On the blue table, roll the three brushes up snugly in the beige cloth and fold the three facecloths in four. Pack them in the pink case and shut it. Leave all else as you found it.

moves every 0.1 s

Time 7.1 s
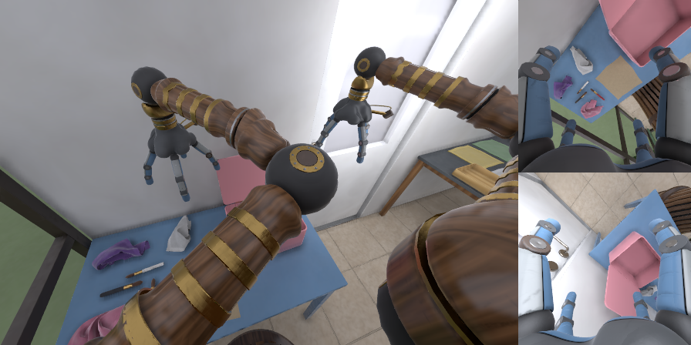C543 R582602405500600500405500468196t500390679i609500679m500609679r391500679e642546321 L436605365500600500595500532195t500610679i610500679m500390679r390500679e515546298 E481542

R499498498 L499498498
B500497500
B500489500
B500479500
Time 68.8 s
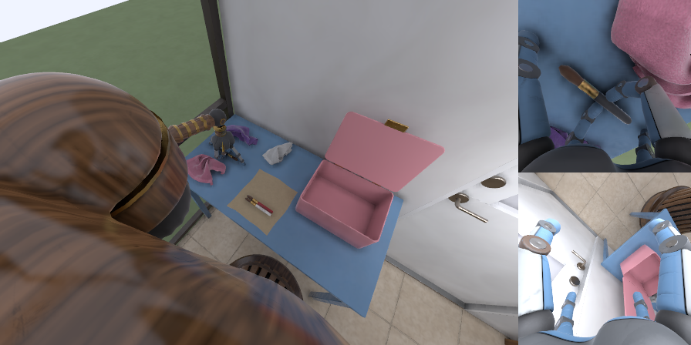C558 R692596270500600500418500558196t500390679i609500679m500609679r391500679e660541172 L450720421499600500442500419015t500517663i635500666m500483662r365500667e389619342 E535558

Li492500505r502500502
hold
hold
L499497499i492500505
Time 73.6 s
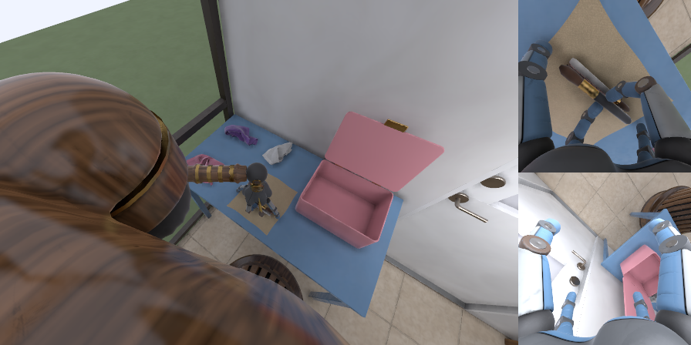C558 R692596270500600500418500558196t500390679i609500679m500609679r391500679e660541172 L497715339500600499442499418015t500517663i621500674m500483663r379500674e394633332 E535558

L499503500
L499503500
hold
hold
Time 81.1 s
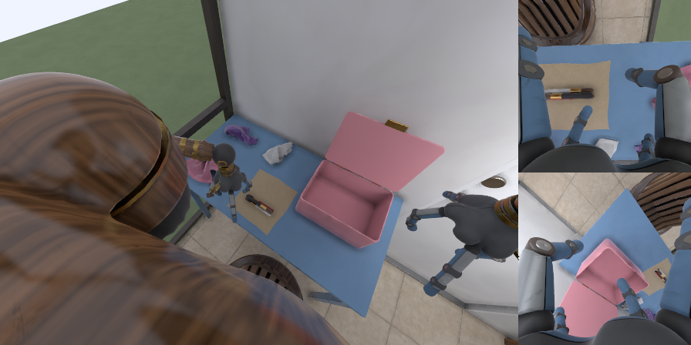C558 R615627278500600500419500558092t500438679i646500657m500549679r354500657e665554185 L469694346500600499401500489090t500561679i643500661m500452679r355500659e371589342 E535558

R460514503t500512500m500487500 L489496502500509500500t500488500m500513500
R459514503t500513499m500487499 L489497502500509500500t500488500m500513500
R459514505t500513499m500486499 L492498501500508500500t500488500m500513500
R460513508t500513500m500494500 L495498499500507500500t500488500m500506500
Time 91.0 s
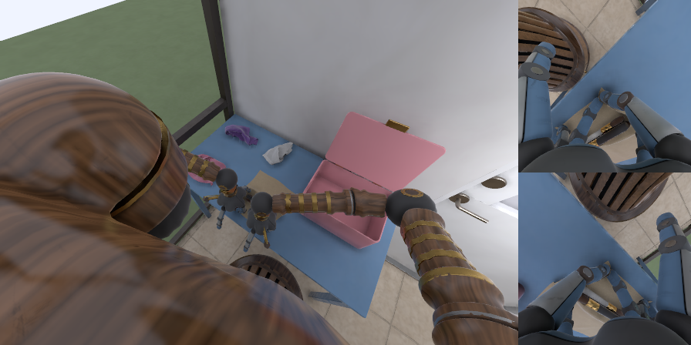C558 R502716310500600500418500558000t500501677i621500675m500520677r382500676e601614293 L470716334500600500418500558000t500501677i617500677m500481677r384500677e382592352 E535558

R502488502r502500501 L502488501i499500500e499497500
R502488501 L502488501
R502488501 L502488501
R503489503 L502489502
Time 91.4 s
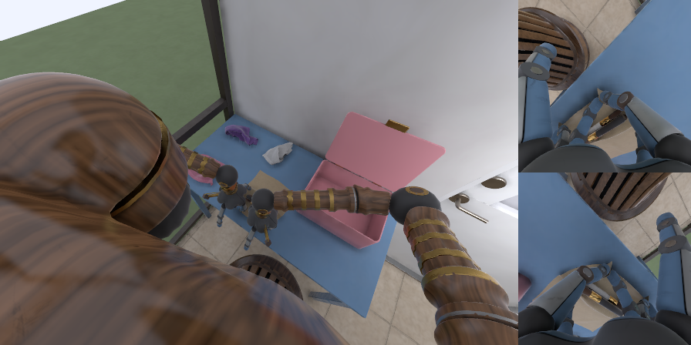C558 R503712311500600500418500558000t500501677i621500675m500520677r384500677e602612293 L471712335500600500418500558000t500501677i615500677m500481677r385500677e382590352 E535558

R504489504e501492504 L503489503
R504490504 L504490504
R503491504 L505490505
R504491505 L504491505
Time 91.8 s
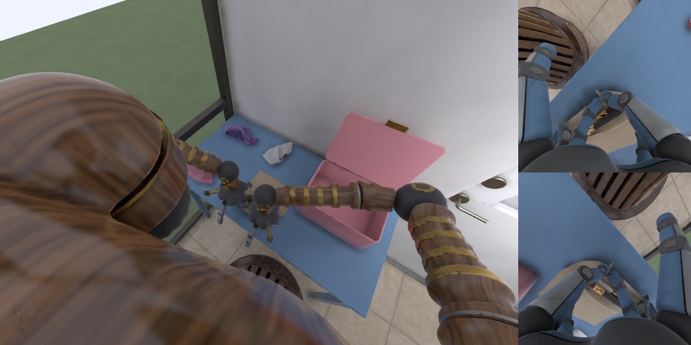C558 R505708313500600500418500558000t500501677i621500675m500520677r384500677e604609294 L472707337500600500419500558000t500501677i615500677m500481677r385500677e382587354 E535558

R505490505 L504490505
R505490505 L505490505
R505491505 L505492505
R505493506 L505493506
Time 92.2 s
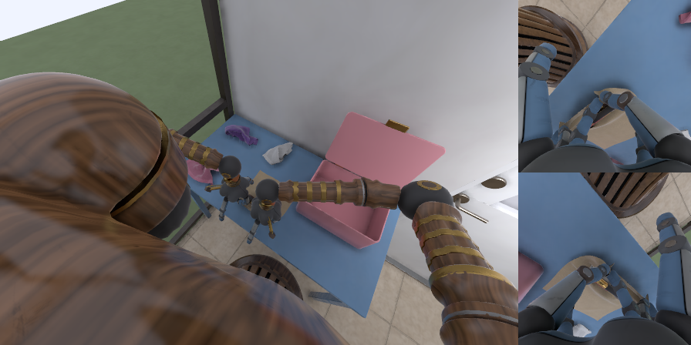C558 R507704316500600500418500558000t500501677i621500675m500520677r384500677e606607295 L474704340500600500418500558000t500501677i615500677m500481677r385500677e384585356 E535558

R505494507 L506494507
R506495507 L506494507
R507495507 L506494507
R506494507 L506494507
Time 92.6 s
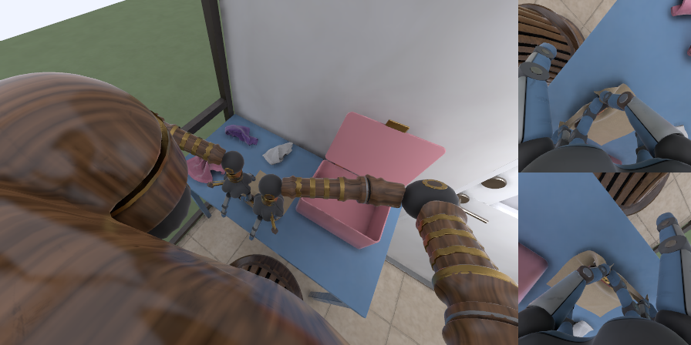C558 R509702320500600500418500558000t500501677i621500675m500520677r384500677e607605294 L477702344500600500418500558000t500501677i615500677m500481677r385500677e386583358 E535558

R506495507 L506495507
R506496507 L506495507
R506497507e501495502 L506497507
R506499507e500496502 L506499507
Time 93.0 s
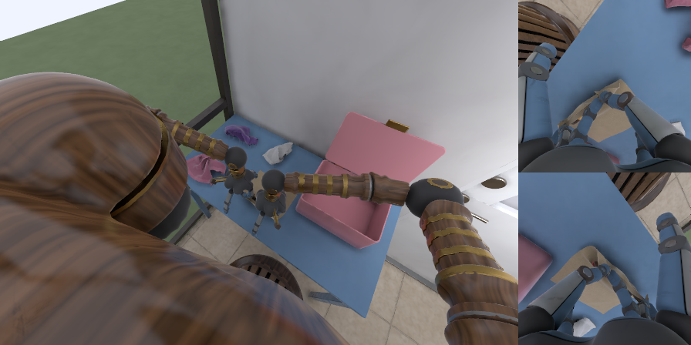C558 R512701324500600500418500558000t500500677i621500675m500520677r384500677e609603295 L479701347500600500419500558000t500501677i615500677m500481677r385500677e388582361 E535558

R506500507 L506500508
R506500508 L507500508
R507500508 L507500507
R507500507 L506500507
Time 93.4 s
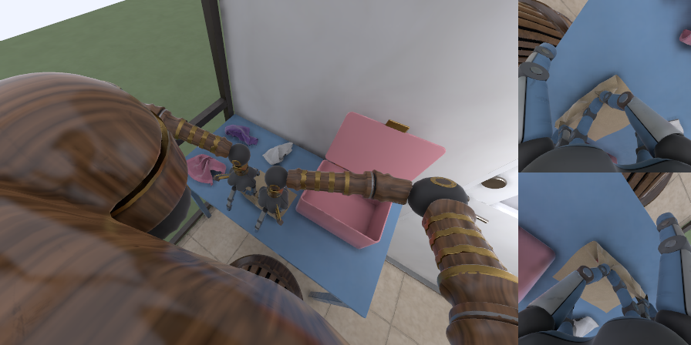C558 R514702327500600500418500558000t500500677i621500675m500520677r384500677e610602294 L482702351500600500419500558000t500501677i615500677m500481677r385500677e391582363 E535558

R504499504 L504499504
hold
hold
hold
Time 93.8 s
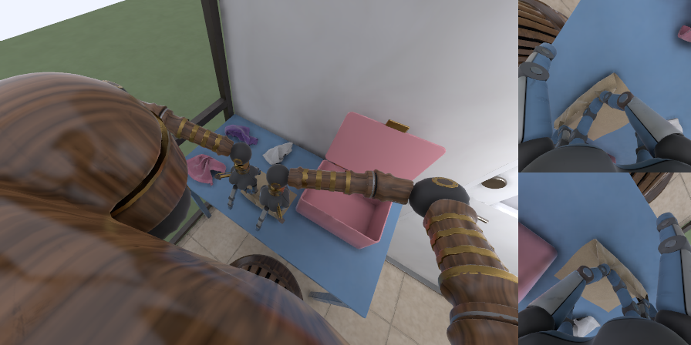C558 R516702329500600500418500558000t500500677i621500675m500520677r384500677e610602294 L483702353500600500418500558000t500501677i615500677m500481677r385500677e391582363 E535558

R502500501 L502501501
R504502504 L504503504
R505504506 L505503505
R505504505 L504503505
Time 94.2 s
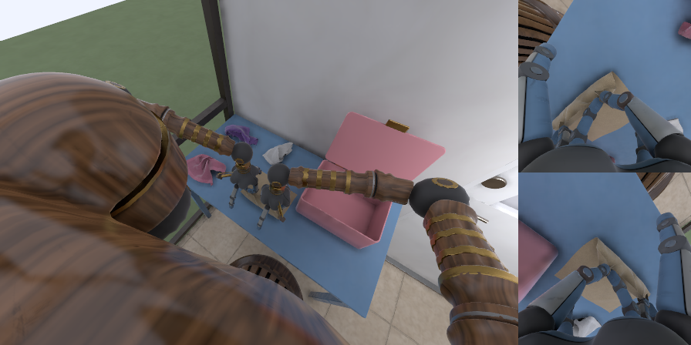C558 R517703331500600500418500558000t500500677i621500676m500520677r384500677e610603294 L484703354500600500419500558000t500501677i615500677m500481677r385500677e393583364 E535558

R505503505 L504503505
R504503505 L504503505
R503503504 L504503504
R503504503 L503504503
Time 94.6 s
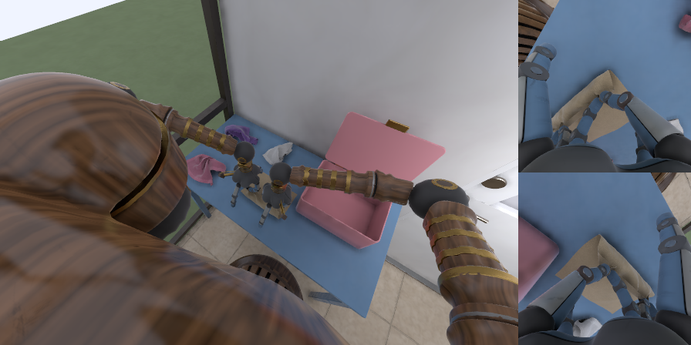C558 R519706333500600500418500558000t500500677i621500676m500520677r384500677e610603293 L486706357500600500418500558000t500501677i615500677m500481677r385500677e395585365 E535558

R504506503 L503505503
R503506502 L503506503
R503506502 L503506502
R503506502e496502501 L503506502
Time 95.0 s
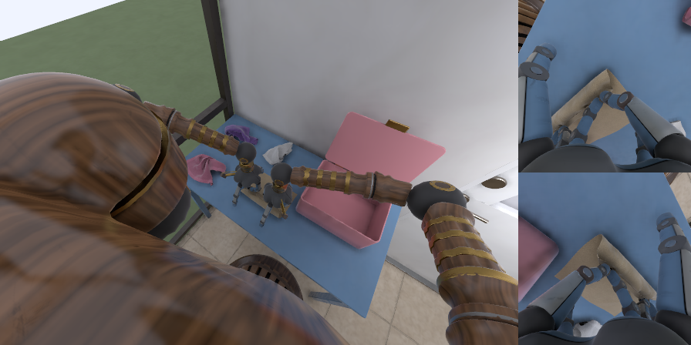C558 R520709335500600500418500558000t500501677i621500676m500520677r384500677e610605293 L487709359500600500419500558000t500501677i615500677m500481677r385500677e397587365 E535558

R502507501 L502506501
R501507500 L501507500
R501507499 L500507500
R501506499 L500506500
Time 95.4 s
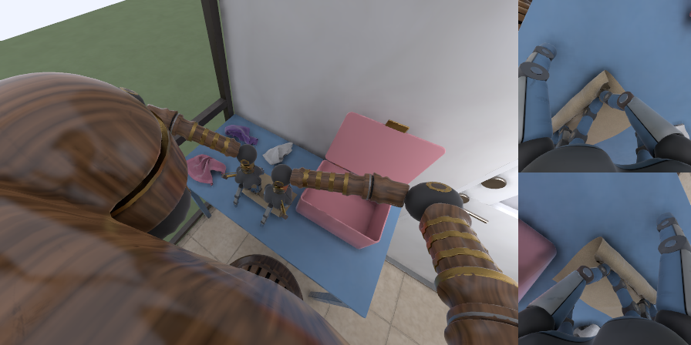C558 R521713336500600500418500558000t500500677i621500676m500520677r384500677e609606293 L488713360500600500419500558000t500501677i615500677m500481677r385500677e398590365 E535558

R500504499 L500504499
L500501498
hold
Lt500498499m501503499r499500500
